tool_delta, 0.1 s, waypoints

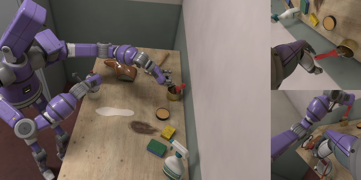R -209 939 1017, -30 44 85, 94 0 34, 4, tips 15 33 125, 15 60 127, 7 44 65, -10 42 57. L 249 925 995, 87 33 37, -20 -45 87, 39, tips 15 -10 125, 15 -83 126, 7 -43 74, -10 -40 66. Camera 1146, 3 72 69, 100 -5 0

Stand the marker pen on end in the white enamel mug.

R500500499499499500496t501508499i501491497m500501499r500500498 L501499500500500500501t500500500i500499500m500500500r500499500
